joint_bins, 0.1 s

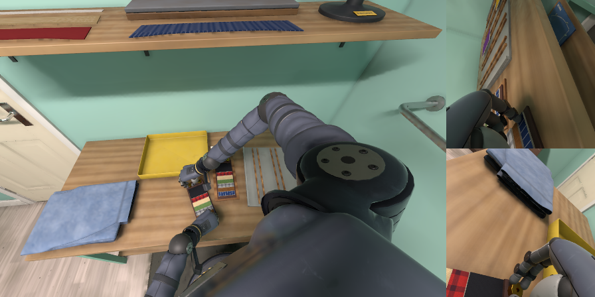R joints 66 42 -124 85 -11 -7 84, 484 -177 46, 7 1 -100, 63 78 5, 11, tips 14 34 124, 23 59 125, 6 61 125, -10 43 56, -22 41 51. L joints 3 6 -59 84 27 -34 -71, 309 -142 18, 47 -18 -86, 28 96 -5, 43, tips 9 -8 126, 14 -87 128, 7 -45 63, -10 -43 56, -22 -42 51. Torso joints 870. Base. Head -42 52. Camera 105 -50 795, 46 -41 -79, -67 -74 0

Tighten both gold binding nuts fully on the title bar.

129 127 128 125 125 136 125 0 128 127 129 128 128 128 128 128 128 128 128 128 128 128 128 128 128 128 128 128 128 128 75 128 128 128 128 128 128 128 128 128 128 128 128 128 128 128 128 128 128 128 128 128
